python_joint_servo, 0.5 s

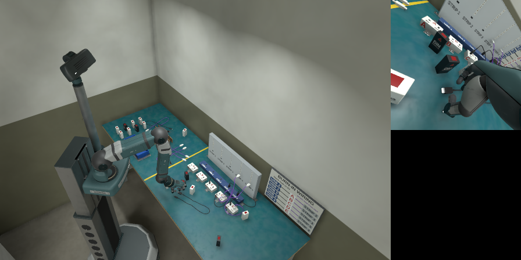R joints -26 68 120 -45 -2, 439 200 31, 1 -1 -100, 89 46 0, 18, tips 17 24 106, 17 71 108, 6 43 74. Torso joints 819. Base. Camera 686 -979 1617, -9 76 -65, 99 12 1
arm.servo_j([-0.451, 1.184, 2.101, -0.791, -0.028])
arm.gripper.move(0.018)
arm.move_thumb(0.017, 0.024, 0.106)
arm.move_index(0.017, 0.071, 0.108)
arm.move_middle(0.006, 0.043, 0.074)
torso.move(0.819)
base.move(0.000, 0.000, 0.000)

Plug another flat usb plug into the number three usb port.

arm.servo_j([-0.462, 1.221, 2.065, -0.789, -0.058])
arm.gripper.move(0.019)
arm.move_thumb(0.017, 0.023, 0.107)
arm.move_index(0.016, 0.071, 0.107)
arm.move_middle(0.006, 0.044, 0.073)
